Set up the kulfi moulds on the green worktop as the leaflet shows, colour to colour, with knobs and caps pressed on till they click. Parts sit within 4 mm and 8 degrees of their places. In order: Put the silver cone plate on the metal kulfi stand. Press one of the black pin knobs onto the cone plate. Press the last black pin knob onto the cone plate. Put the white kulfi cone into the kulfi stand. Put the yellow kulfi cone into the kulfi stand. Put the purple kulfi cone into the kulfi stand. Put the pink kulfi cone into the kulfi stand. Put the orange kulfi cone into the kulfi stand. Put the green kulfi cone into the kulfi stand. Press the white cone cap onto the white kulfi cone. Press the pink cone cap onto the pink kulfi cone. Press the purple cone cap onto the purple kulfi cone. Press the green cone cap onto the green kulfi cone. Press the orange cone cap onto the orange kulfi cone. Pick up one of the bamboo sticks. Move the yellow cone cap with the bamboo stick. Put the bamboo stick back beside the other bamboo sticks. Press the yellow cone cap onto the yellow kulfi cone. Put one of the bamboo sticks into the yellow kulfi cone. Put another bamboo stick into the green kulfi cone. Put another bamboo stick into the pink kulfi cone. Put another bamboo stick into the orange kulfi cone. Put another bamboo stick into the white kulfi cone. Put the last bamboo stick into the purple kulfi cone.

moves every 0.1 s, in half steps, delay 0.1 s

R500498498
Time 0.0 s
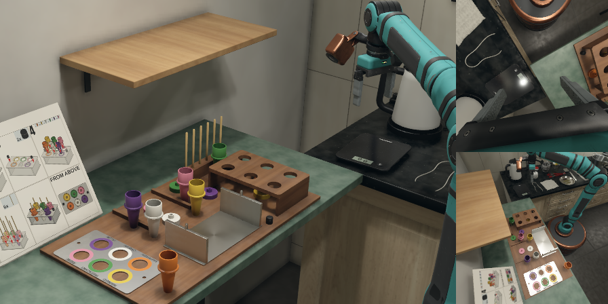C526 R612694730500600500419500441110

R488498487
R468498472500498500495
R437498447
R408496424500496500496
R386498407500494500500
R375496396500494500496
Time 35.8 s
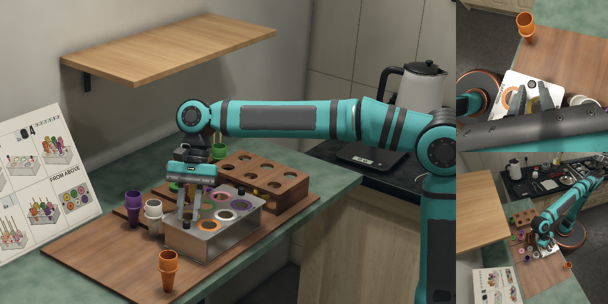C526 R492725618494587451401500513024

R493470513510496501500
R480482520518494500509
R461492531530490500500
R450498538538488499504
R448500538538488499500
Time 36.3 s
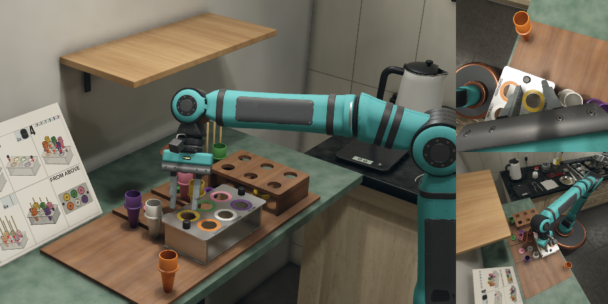C526 R487722622495593463400498508043

R450500538536490498510
R447500543538488497500
R439498550544486497505
R439498548544486497500
R446498541538488497500
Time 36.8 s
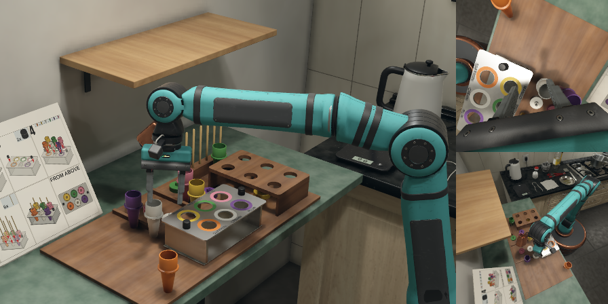C526 R476722631499599489400499499058

R467498526524492499500
hold
hold
R502498502502500500500
R502498500
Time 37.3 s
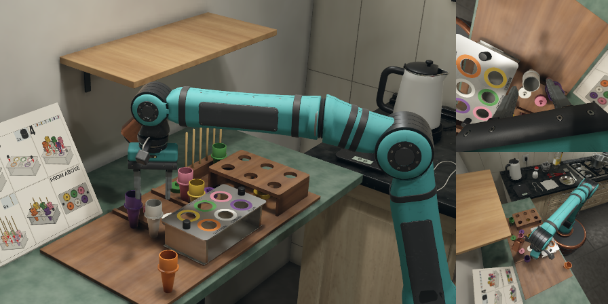C526 R471722634500600500400500495058

hold
hold
R506520499
R506544501
R506556501
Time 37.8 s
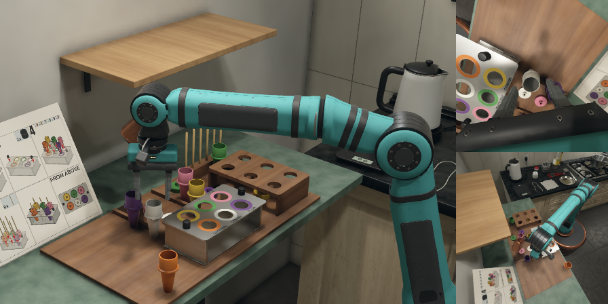C526 R471725634500600500400500495058

R504552502
R504534500
hold
hold
hold
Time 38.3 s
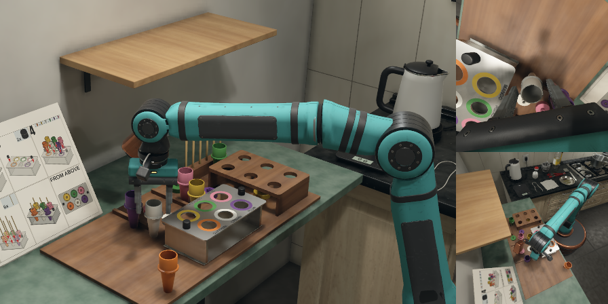C526 R471732635500600500400500495058

R502496500500500500475
hold
hold
hold
hold
R504496500500500500495
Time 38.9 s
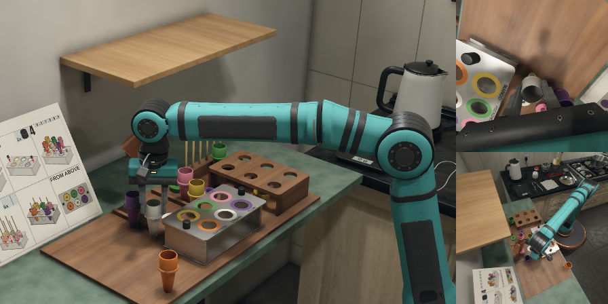C526 R471732635500600500400500495036

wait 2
R502484500
R502468500
R504446498
R505430493
R510418483
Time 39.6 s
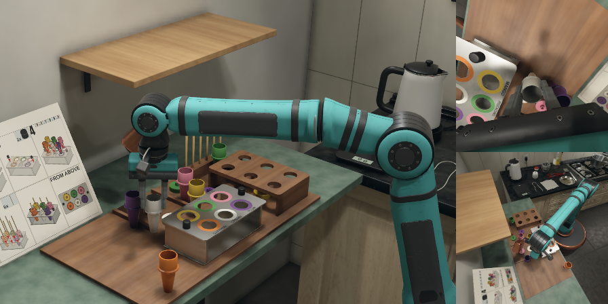C526 R472726634500600500400500495036

R513416476
R515426472
R519440474
R537444473
R557446473
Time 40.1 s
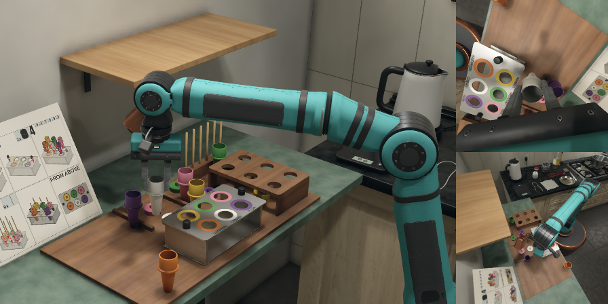C526 R474713630500600500400500495036

R570452479
R571466487
R570478496
R575484501
R581484502
